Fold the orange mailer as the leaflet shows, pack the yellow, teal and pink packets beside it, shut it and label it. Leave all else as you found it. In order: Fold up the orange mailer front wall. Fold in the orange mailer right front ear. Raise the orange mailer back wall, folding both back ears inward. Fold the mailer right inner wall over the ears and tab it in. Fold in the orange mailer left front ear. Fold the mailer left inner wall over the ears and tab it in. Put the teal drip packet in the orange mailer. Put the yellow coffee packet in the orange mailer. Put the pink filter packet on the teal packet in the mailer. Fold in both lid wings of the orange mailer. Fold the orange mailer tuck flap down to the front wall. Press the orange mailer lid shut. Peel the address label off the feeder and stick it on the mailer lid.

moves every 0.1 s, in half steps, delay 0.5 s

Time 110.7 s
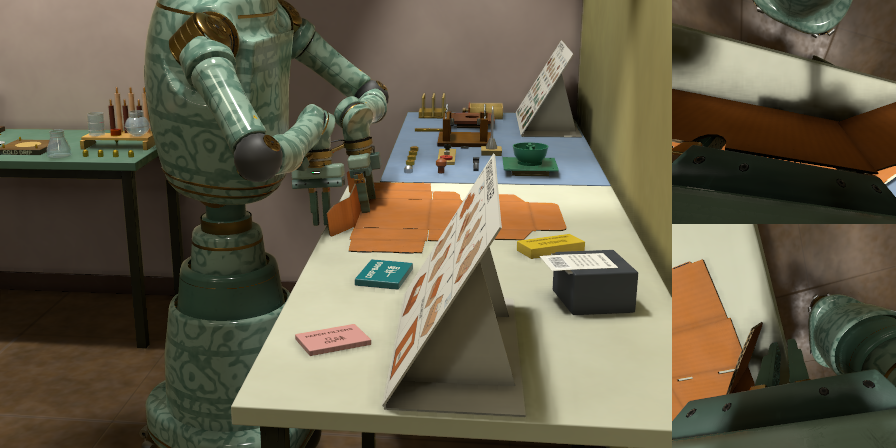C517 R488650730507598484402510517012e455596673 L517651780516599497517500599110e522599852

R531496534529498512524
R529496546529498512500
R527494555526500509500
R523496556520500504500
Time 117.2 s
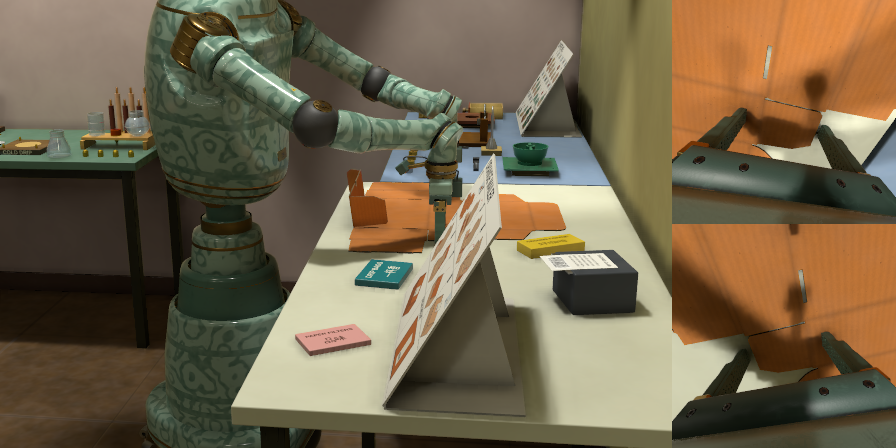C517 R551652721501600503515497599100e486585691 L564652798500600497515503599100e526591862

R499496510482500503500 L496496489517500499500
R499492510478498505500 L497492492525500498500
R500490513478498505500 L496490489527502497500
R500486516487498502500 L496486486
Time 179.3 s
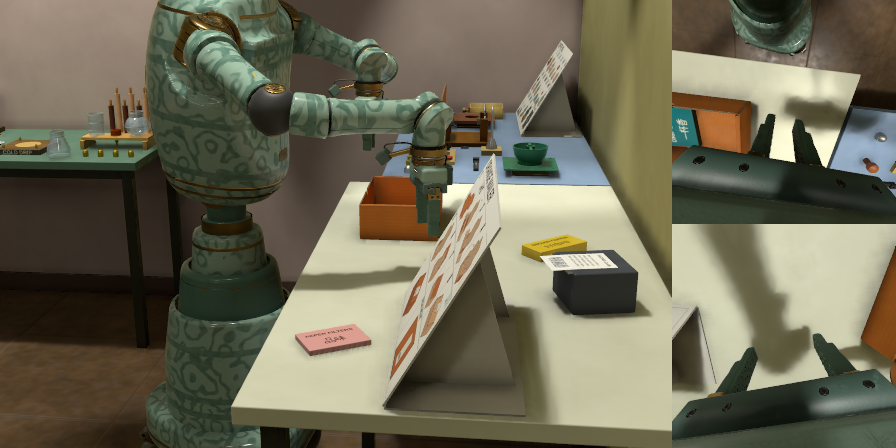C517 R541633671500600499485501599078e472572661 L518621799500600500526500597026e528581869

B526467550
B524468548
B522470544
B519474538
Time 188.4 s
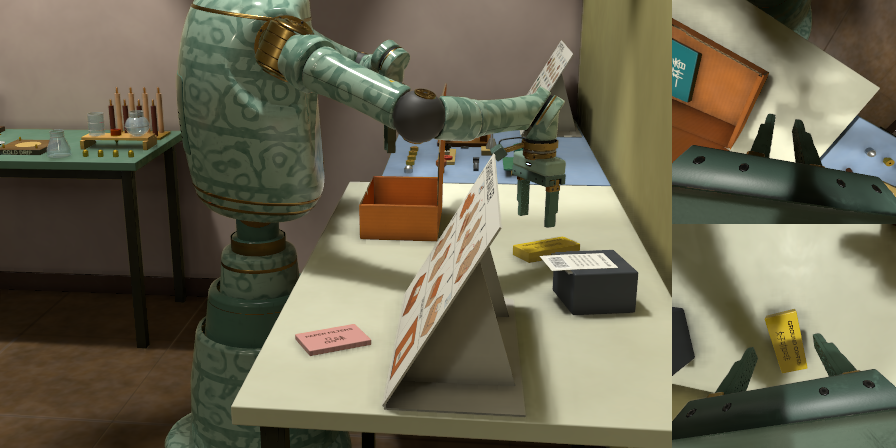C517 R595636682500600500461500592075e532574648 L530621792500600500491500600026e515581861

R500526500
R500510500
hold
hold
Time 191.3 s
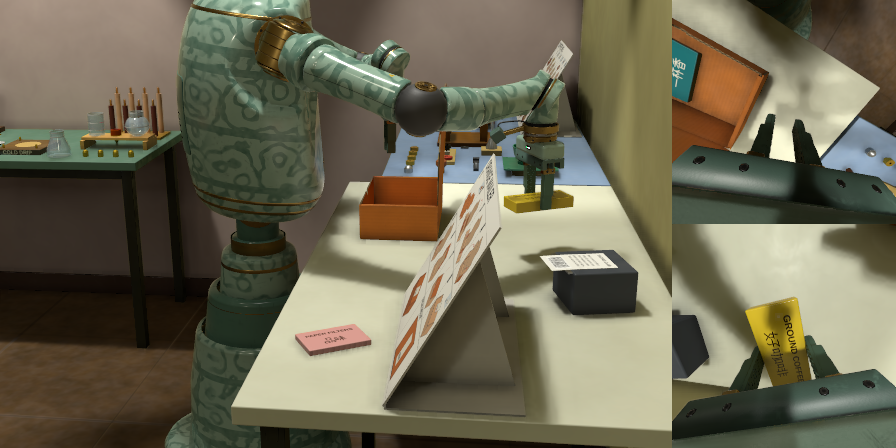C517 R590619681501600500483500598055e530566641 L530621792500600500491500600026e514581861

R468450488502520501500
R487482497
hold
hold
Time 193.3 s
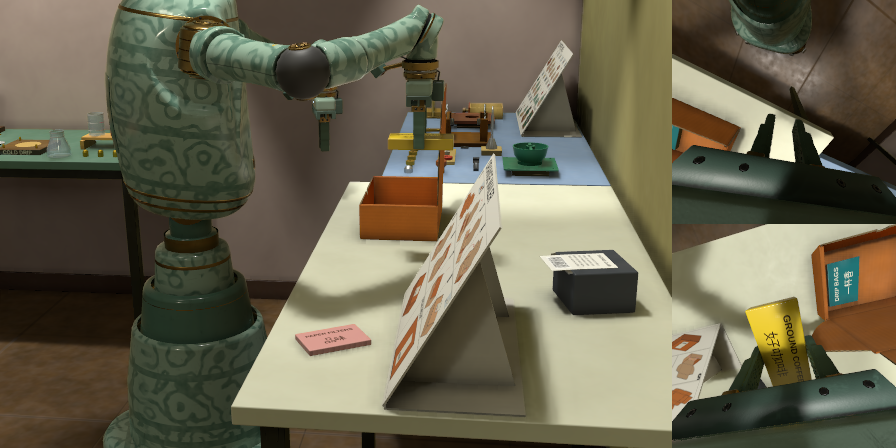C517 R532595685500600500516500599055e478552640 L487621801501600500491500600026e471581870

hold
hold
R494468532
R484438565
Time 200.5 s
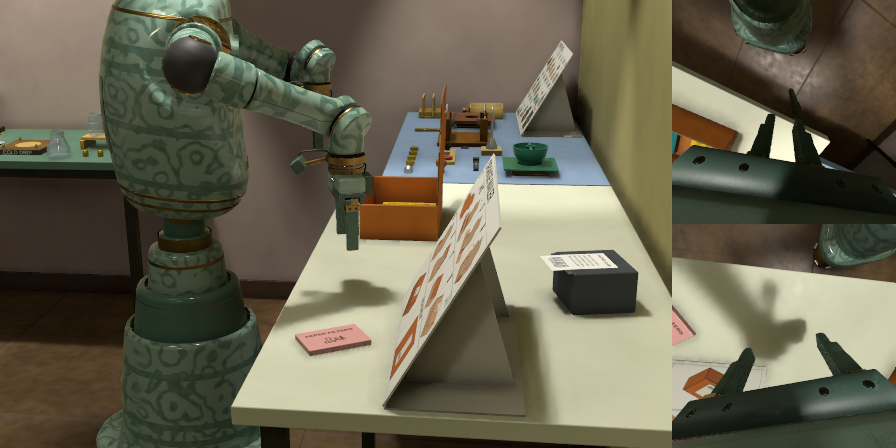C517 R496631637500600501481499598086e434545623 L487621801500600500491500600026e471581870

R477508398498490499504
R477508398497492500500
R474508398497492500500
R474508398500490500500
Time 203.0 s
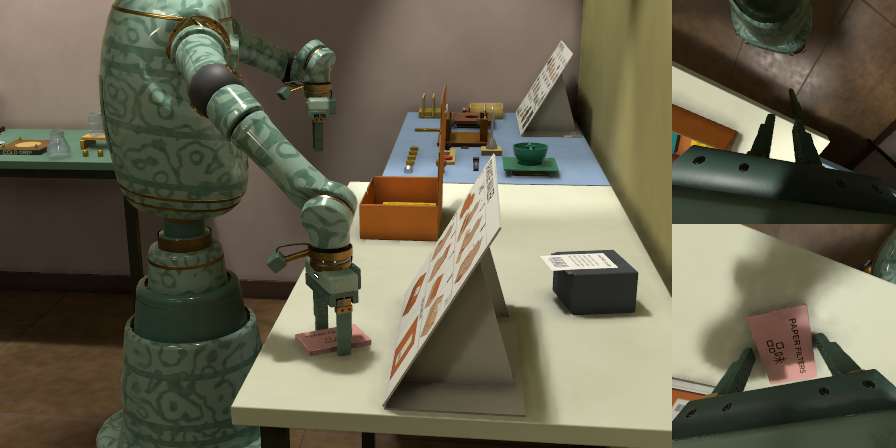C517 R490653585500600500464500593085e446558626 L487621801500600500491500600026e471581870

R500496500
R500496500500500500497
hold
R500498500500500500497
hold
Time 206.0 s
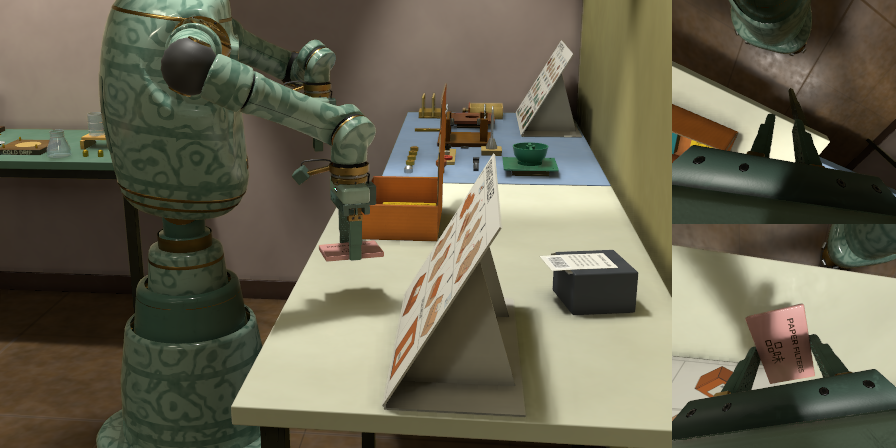C517 R500632642500600500483500598068e438548624 L487621801500600500491500600026e471581870

R518488605500510500500e572530527
R518488605500510500500
R518486605501510498500
R515488605503510500500
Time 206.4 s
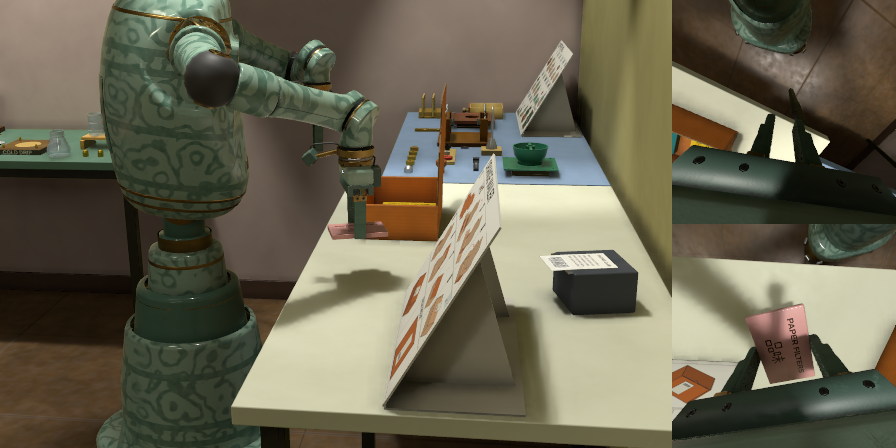C517 R504630665500600500490500599068e450555626 L487621801500600500491500600026e471581870

R515488605502510501500
R518488605500510500500
R518488605500510500500
R517488604500512500500
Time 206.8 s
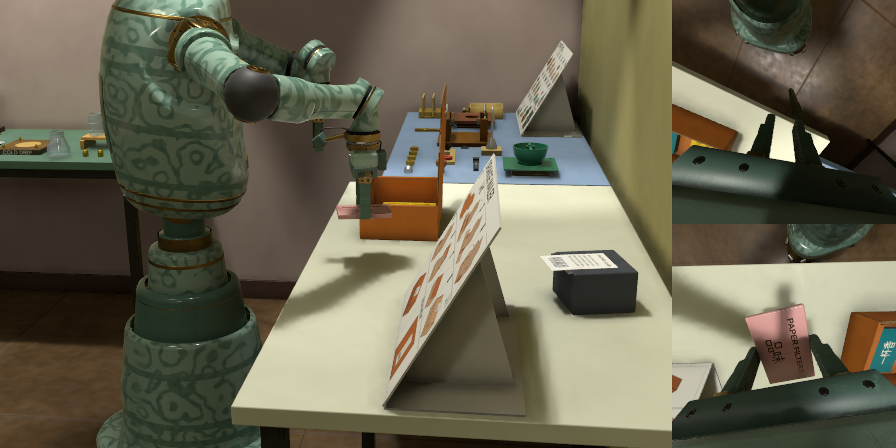C517 R508627687500600500497500600068e466562634 L487621801500600500491500600026e471581870

R515488605501510498500
R517486604501510498500
R517486604500510500500
R516488598500510500500
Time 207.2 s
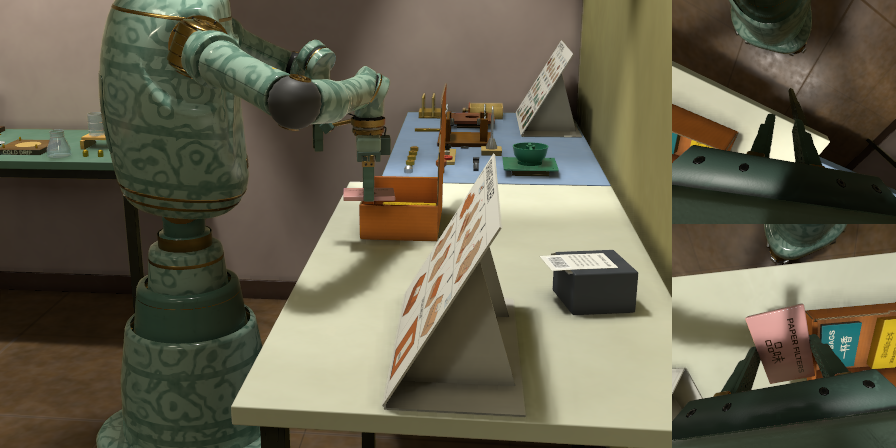C517 R513625713500600500506500600068e484566648 L487621801500600500491500600026e471581870

R509494560
R502496520
hold
R498498499503500500500
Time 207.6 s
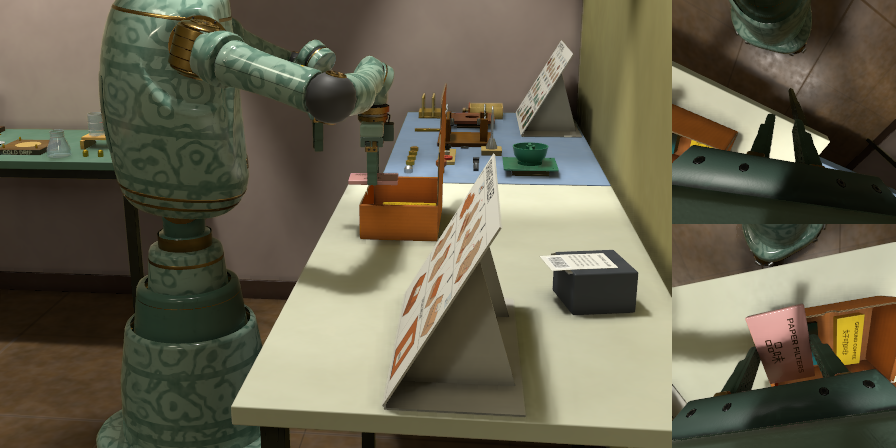C517 R516622733500600500513500599068e498566667 L487621801500600500491500600026e471581870

hold
R500500500
hold
hold
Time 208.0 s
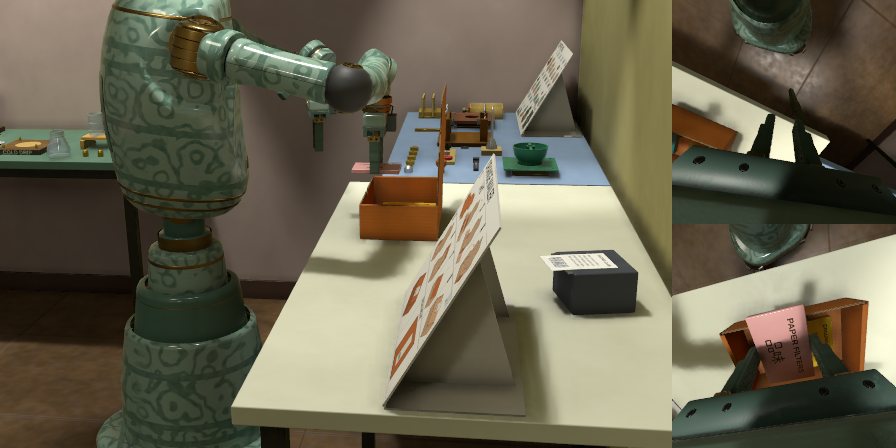C517 R518621743500600499517501599068e501565674 L487621801500600500491500600026e471581870

R525510477 L543498508496510499510
R549522455 L589496516491520498518
R557534449 L606496517491522498500e499518489
R552544455 L606494517491522498509e507520480
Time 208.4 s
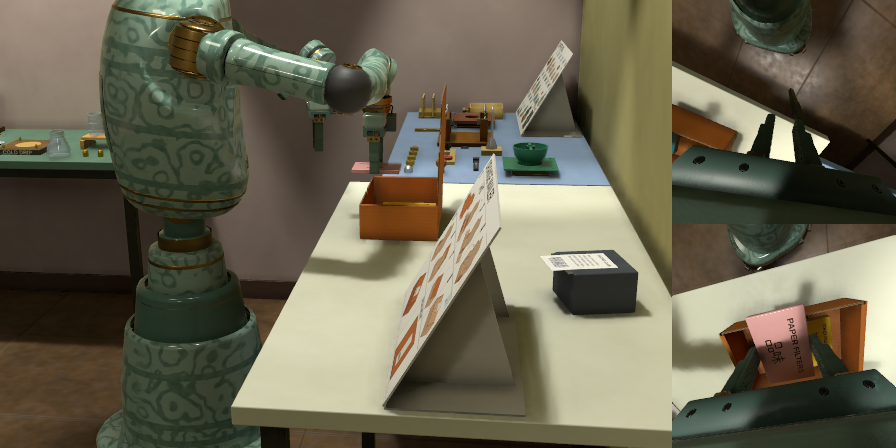C517 R518621743500600500517500599068e501565674 L487621801500600500491500600026e471581870

R535560472 L605494519490524497500e512518474
R520574486 L607494520491524495507e517514467
R512582495 L607494520491524495500e524512460
R507578498 L598496518491522495500e526508457
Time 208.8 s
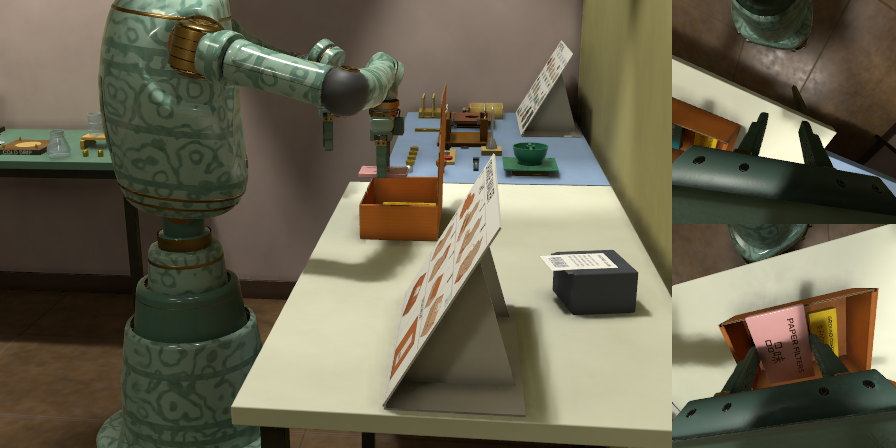C517 R525625737499600500517500599068e499568670 L499620803501600496500504600044e470583870

R503554500 L560498510495514496500
R502526501
R499508502 L502496501
R497502500500500500510
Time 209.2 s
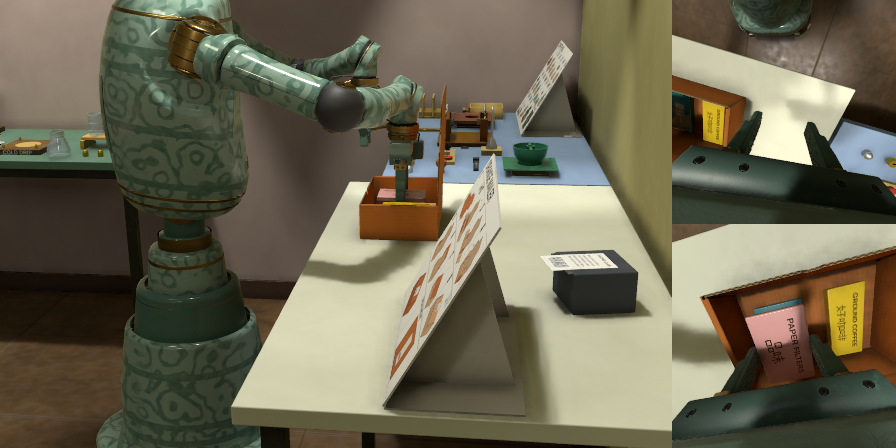C517 R532639732499600500516500599068e496577671 L522619808500599489517510598060e474586863

R497502500500500500500
hold
hold
R499492502
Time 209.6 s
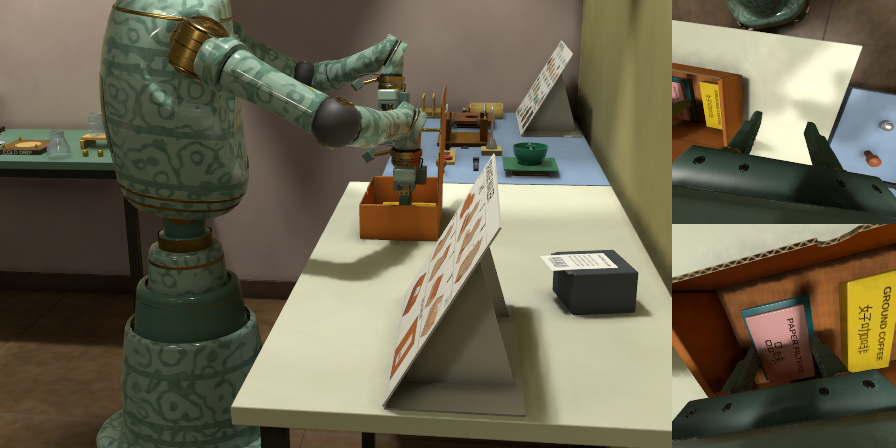C517 R533648732500600500516500599068e495581672 L532619809501599486526513596060e477586859

R497456500
R494416500
R487400502
R476402503
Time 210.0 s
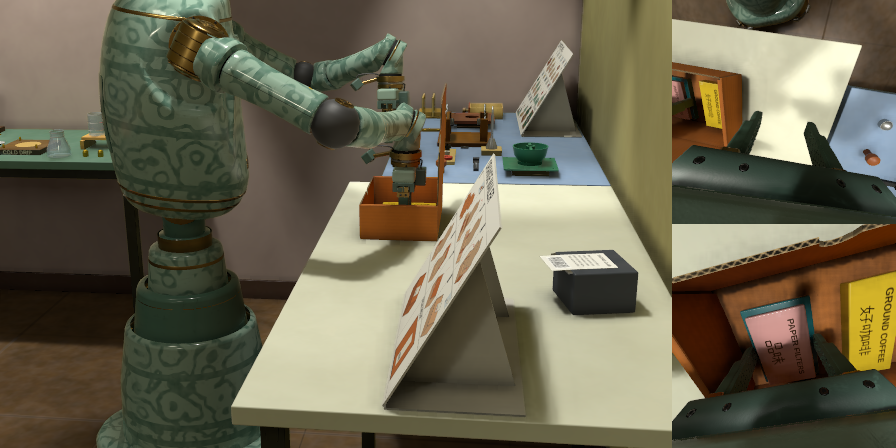C517 R533649732500600500516500599078e495581672 L532619809501599486526513596060e477586859

R451418508
R433440511
R448468508
hold
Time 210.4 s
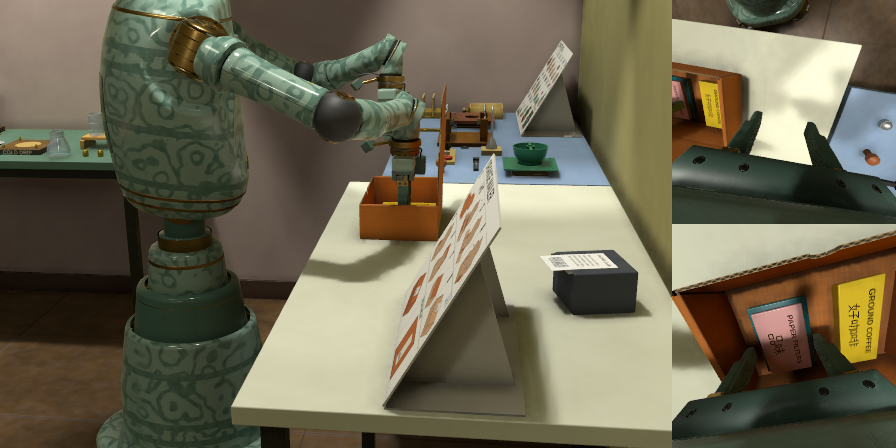C517 R532634732500600500516500599078e497573670 L532619810501599486526513596060e477586859

hold
hold
R497498500 B500500499
B497502490
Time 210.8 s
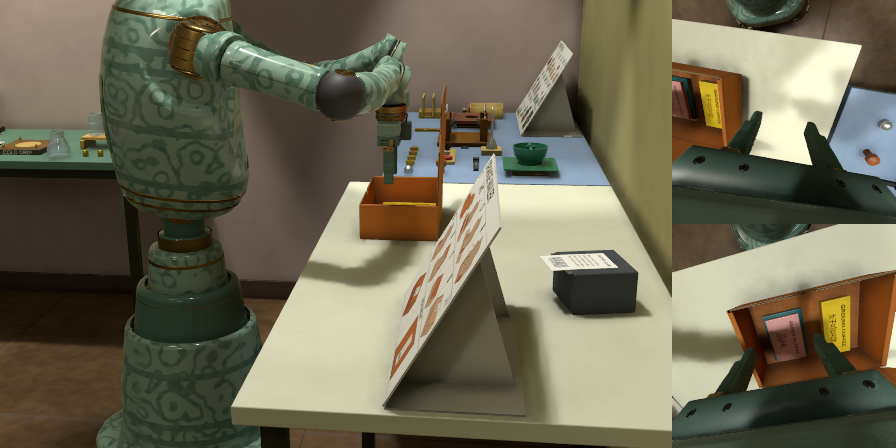C517 R522622734500600500516500599078e498565666 L532619809501599486526513596060e477586859

B491506473
B485510456
B482512444
B481513440
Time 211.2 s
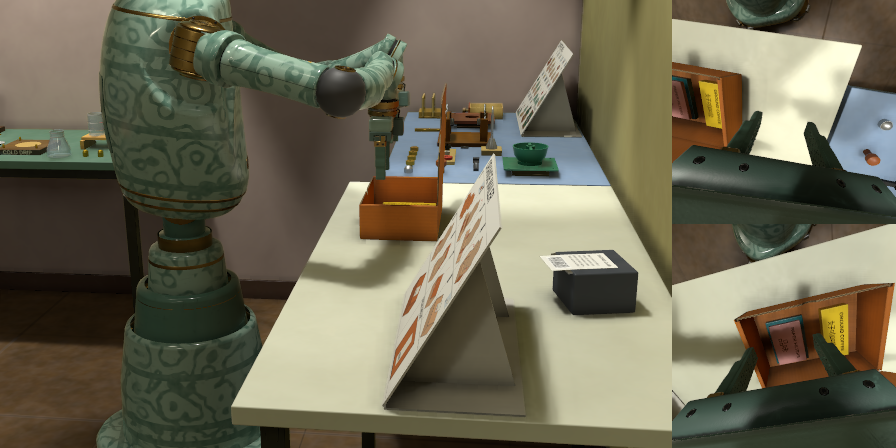C517 R521621734500600500516500599078e498565666 L532619809501599486526513596060e477586859

B483512444
B486509455
B491506471
hold
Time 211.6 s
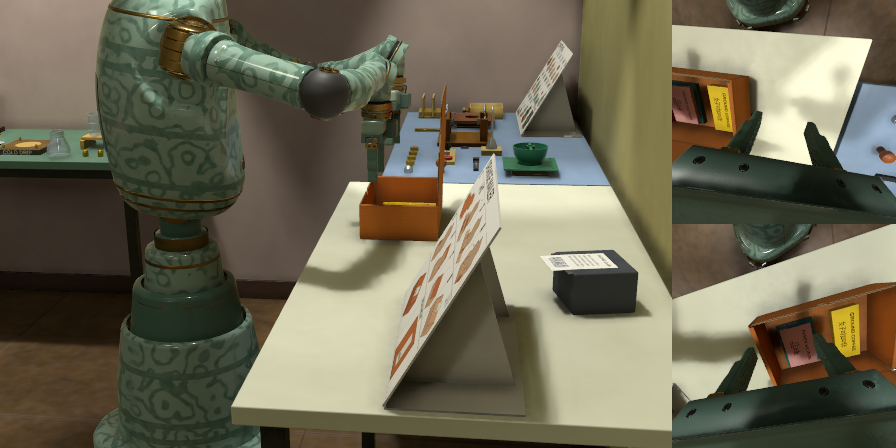C517 R513621726499600500526500597078e480565659 L532619800500599486535513593060e482586853

hold
hold
hold
hold
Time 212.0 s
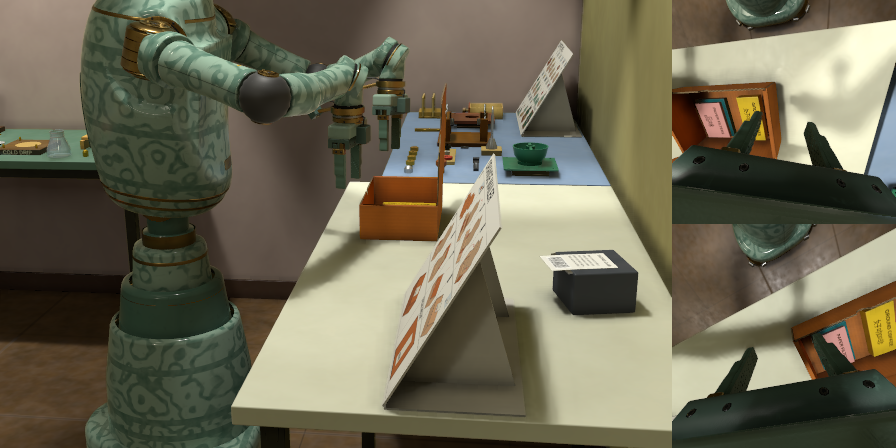C517 R498621714500600500541500591078e459565654 L529618784498599487549513586060e488586846

R521496494505478497497
R543494490510456495496
R550494485511446493500
R549492486511446493497
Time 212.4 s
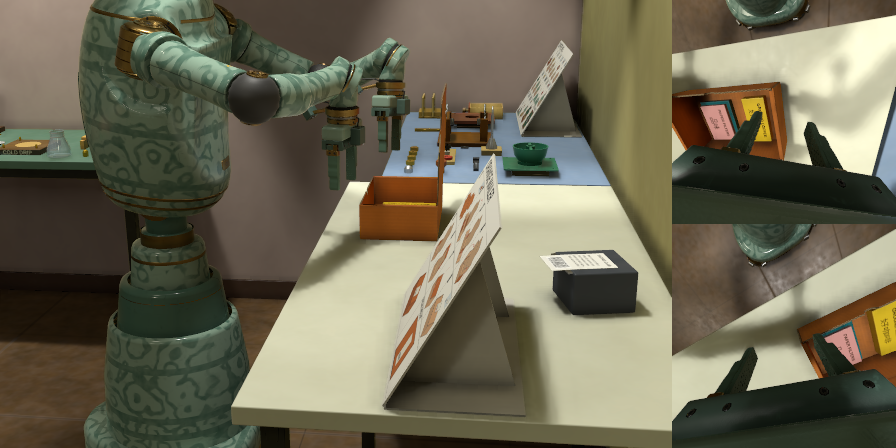C517 R499621714500600500541500591078e459565654 L529619784498599487549513586060e488586846

R549492486511446493500
R544492488511450493497
R528496492507468495500
R510498498503488497497
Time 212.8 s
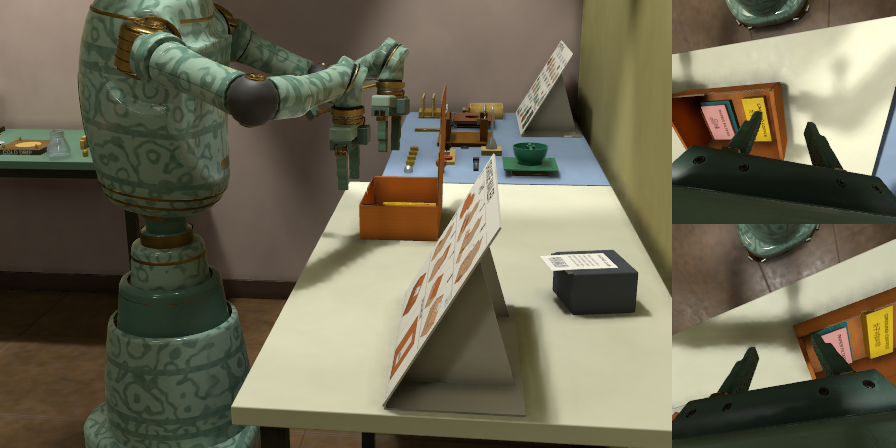C517 R506621711501600506516494599074e458567654 L529619784498599486549513586060e488586846

hold
R497498500498502499497
hold
R499500502500500500497
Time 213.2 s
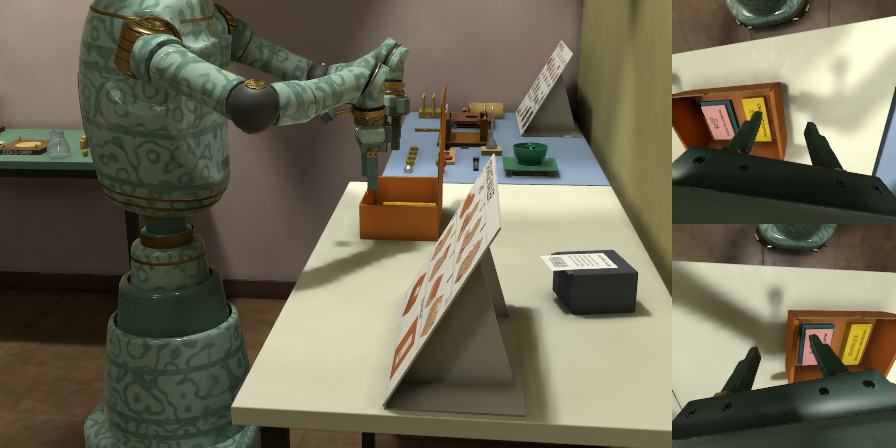C517 R515619709502599514482487597068e459570656 L529619784498599487549513586060e488586846

hold
hold
R516486482503480484500 L521486513492522488500
R531474461508458470500 L543474524482542474500
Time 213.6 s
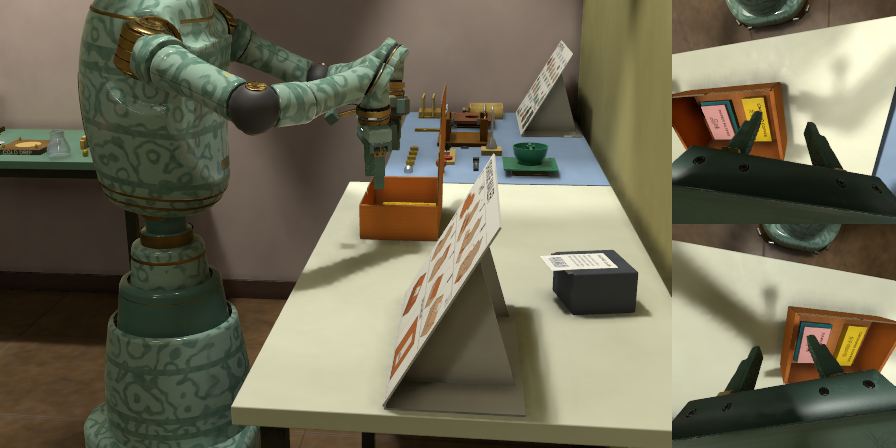C517 R515619709502599514481487597062e459570656 L529619784498599486549513586060e488586846

R536470452509450465500 L549470529479550469500
R536470455507450464500 L550470527480550467500
R538470459508450462500 L552470526479550469500e485522503
R541470461511450465500 L551470523478550471500e490518494
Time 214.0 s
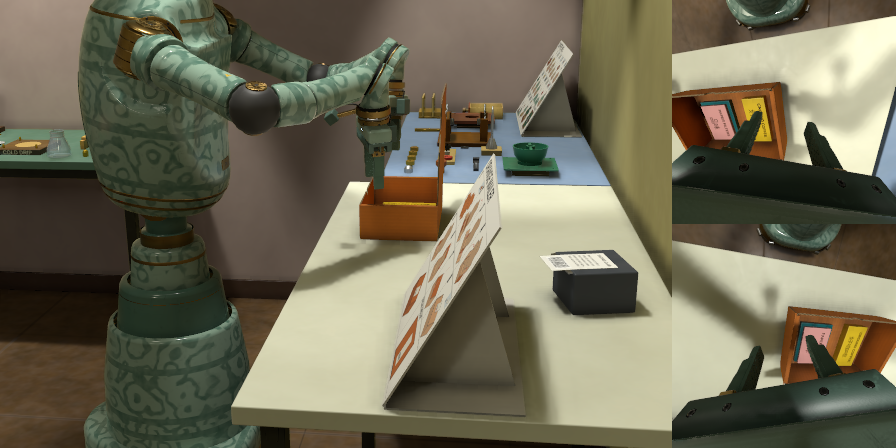C517 R515619709503599514479487597059e458570655 L530618784498599486551513585060e487587847

R544472467518450470500 L551472515475552476500e502506486
R546474477522448474500 L553476506473552482500e516492475
R550480485524448478500 L555478497471552488500e530474462
R552482489526450482500 L554480496470550492500e542454454
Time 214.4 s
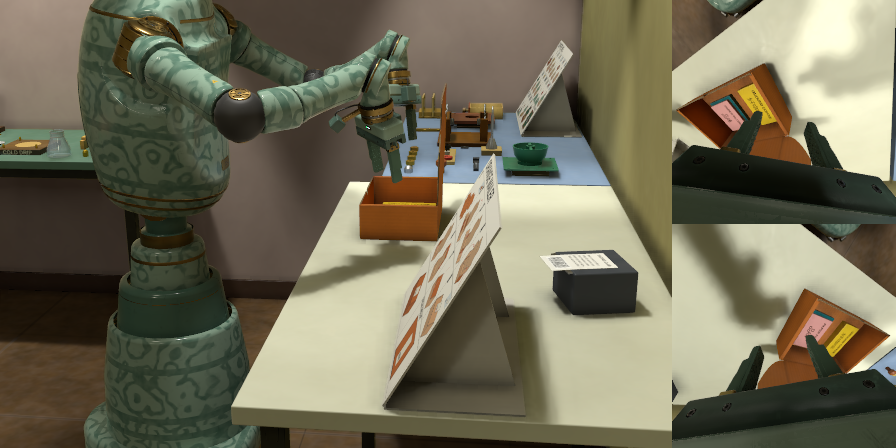C517 R523613699521594525443492582059e450573649 L541612790512594469581509559060e483592849

R543484492523456485500 L542482494473542495500
R534486495518466489500 L534486495480534496500
R526486494515472492500 L530486496483530496500
R520498504514476493500 L520496488487524497500
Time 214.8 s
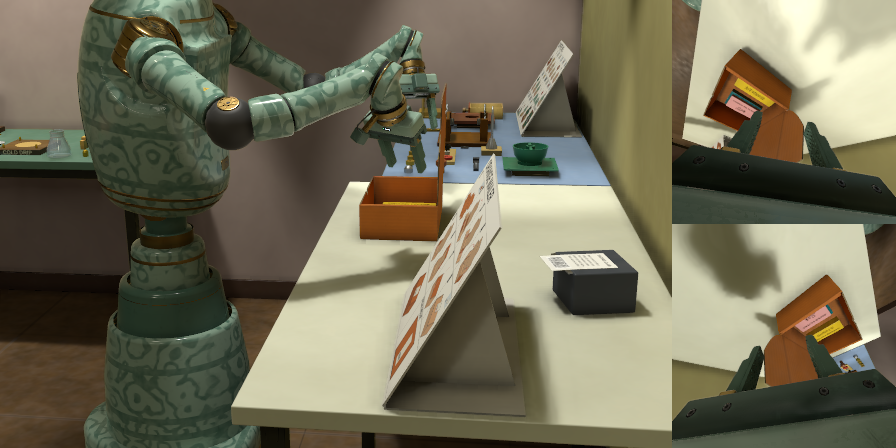C517 R533607693526584547415497553059e452576651 L552606793510584447597503522060e486590844

R515522526 L505518473494512498500
R509540542501498498496 L495538459498502499496
R506546545 L492544454
R506538539 L491538458
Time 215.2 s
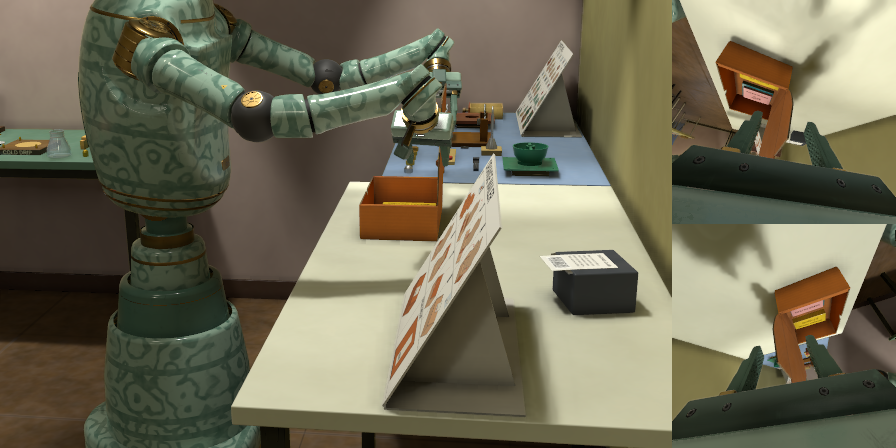C517 R543604691516573567403499525059e464571662 L561603792493573432600501491060e495576835

R503520521 L494520479
R500504506498500499460 L498504496501500498460
R498498499498500499460 L499498502500500500460
R498498499499500502475 L499498502500500500475
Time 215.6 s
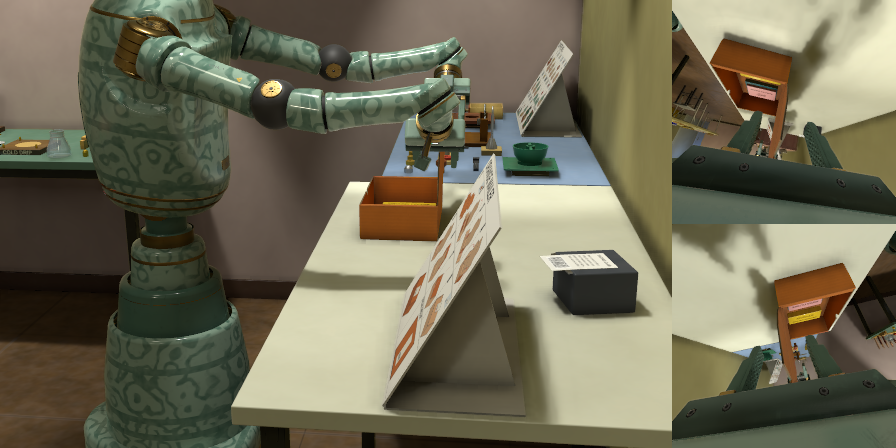C517 R546610698512569572401500517055e468572670 L562609784488569429599500483056e496574828

hold
R497498500500500500500
R497498500
R497498500500506500500 L497500500500494500500
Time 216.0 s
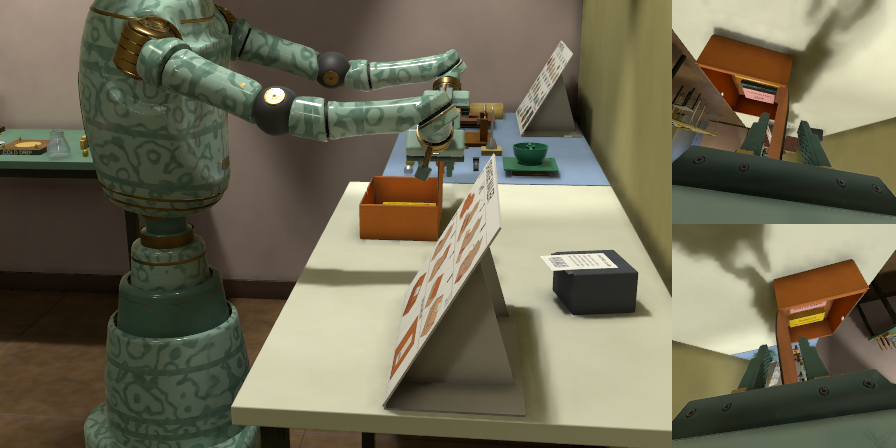C517 R547613701512569571401501517015e468574671 L562612781488569429599500483016e496576827

R493498502500522500500 L492500501500478500500
R485500503500534500500 L484500500500466500500
R480500504500538500500 L479500500500462500500
R479500506500548500500 L476500498502452501500
